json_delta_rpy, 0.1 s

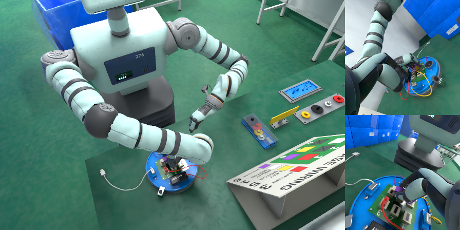R 413 -9 55, 0 -40 -92, -100 -1 0, 5, tips 12 26 105, 13 49 106, 6 38 53. L 391 114 124, 13 -39 -91, -32 85 -41, 0, tips 18 -37 68, 15 -39 104, 5 -37 63. Base. Camera 774 -98 771, -59 22 -78, 42 91 -6

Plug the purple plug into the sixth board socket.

{"right": {"position": {"x": -1.0, "y": 0.5, "z": -0.8}, "grip": 0.00}}
